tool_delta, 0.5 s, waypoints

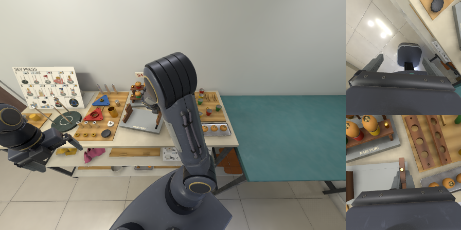R -81 571 518, 10 88 46, 98 -1 -20, 11. L -406 438 163, 0 100 0, 75 0 66, 110. Base. Head -41 50. Camera 687, 0 77 64, 100 0 0

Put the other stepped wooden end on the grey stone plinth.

R482488511500500500489 L500500500500500500500
